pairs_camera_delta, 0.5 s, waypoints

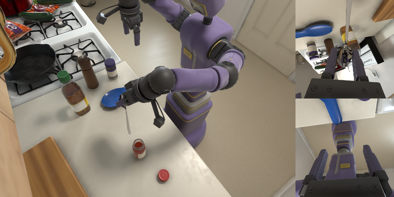R -59 -229 669, 0 57 82, -53 -70 48, 68. L -74 11 569, -61 31 73, -67 28 -68, 28. Camera 661, 0 -57 -82

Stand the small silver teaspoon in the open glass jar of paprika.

R: position x=+0 y=+0 z=+0 rotation rx=-0.1 ry=+0.0 rz=+0.0 | L: position x=+14 y=+13 z=-65 rotation rx=+21.0 ry=-23.4 rz=-12.3 grip=-27
